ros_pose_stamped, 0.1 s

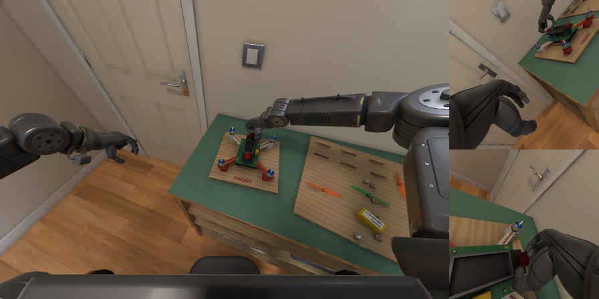R 598 -120 96, -1 -2 -100, 87 50 -2, 19, tips 14 18 90, 14 61 91, 5 37 61, -8 34 54, -19 34 47. L 429 317 172, 0 0 -100, -87 50 0, 32, tips 13 -17 104, 20 -62 105, 5 -62 105, -8 -34 55, -18 -32 50. Base. Head 0 50. Camera 130 1 561, 64 0 -77, 0 -100 0
right_pose: {position: {x: 0.5983, y: -0.1200, z: 0.0955}, orientation: {x: -0.502, y: -0.865, z: 0.011, w: 0.002}}
right_gripper: {position: 0.0185}
right_thumb: {thumb_x: 0.0137, thumb_y: 0.0177, thumb_z: 0.0904}
right_index: {index_x: 0.0138, index_y: 0.0610, index_z: 0.0912}
right_middle: {middle_x: 0.0054, middle_y: 0.0365, middle_z: 0.0606}
right_ring: {ring_x: -0.0081, ring_y: 0.0338, ring_z: 0.0537}
right_little: {little_x: -0.0186, little_y: 0.0339, little_z: 0.0473}
left_pose: {position: {x: 0.4286, y: 0.3167, z: 0.1723}, orientation: {x: -0.502, y: 0.865, z: -0.001, w: 0.002}}
left_gripper: {position: 0.0324}
left_thumb: {thumb_x: 0.0128, thumb_y: -0.0167, thumb_z: 0.1041}
left_index: {index_x: 0.0203, index_y: -0.0615, index_z: 0.1052}
left_middle: {middle_x: 0.0049, middle_y: -0.0618, middle_z: 0.1049}
left_ring: {ring_x: -0.0085, ring_y: -0.0337, ring_z: 0.0555}
left_little: {little_x: -0.0181, little_y: -0.0325, little_z: 0.0501}
base: {forward: 0.0000, left: 0.0000, turn_left: 0.000}
head: {pan: 0.002, tilt: 0.871}

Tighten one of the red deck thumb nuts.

right_pose: {position: {x: 0.6015, y: -0.1190, z: 0.0967}, orientation: {x: -0.311, y: -0.950, z: 0.002, w: 0.001}}
right_gripper: {position: 0.0186}
right_thumb: {thumb_x: 0.0143, thumb_y: 0.0176, thumb_z: 0.0907}
right_index: {index_x: 0.0133, index_y: 0.0610, index_z: 0.0911}
right_middle: {middle_x: 0.0054, middle_y: 0.0366, middle_z: 0.0621}
right_ring: {ring_x: -0.0081, ring_y: 0.0334, ring_z: 0.0550}
right_little: {little_x: -0.0175, little_y: 0.0329, little_z: 0.0499}
left_pose: {position: {x: 0.4288, y: 0.3166, z: 0.1723}, orientation: {x: -0.502, y: 0.865, z: 0.000, w: 0.002}}
left_thumb: {thumb_x: 0.0129, thumb_y: -0.0165, thumb_z: 0.1042}
left_index: {index_x: 0.0203, index_y: -0.0611, index_z: 0.1051}
left_ring: {ring_x: -0.0085, ring_y: -0.0338, ring_z: 0.0556}
left_little: {little_x: -0.0180, little_y: -0.0323, little_z: 0.0494}
base: {forward: -0.0001, left: 0.0000, turn_left: 0.000}
